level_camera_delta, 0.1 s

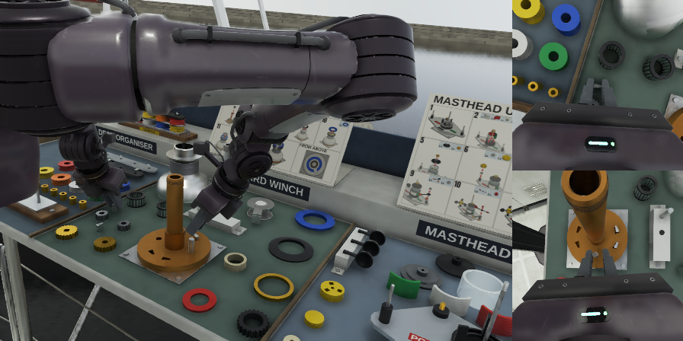R -90 419 729, -48 85 21, 41 0 91, 19. L -318 474 911, 15 87 48, 95 0 -30, 15. Base. Camera 501, 3 37 93, 100 -8 0

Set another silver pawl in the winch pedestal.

R524474514497511495538 L500500500500500500493 B500500500
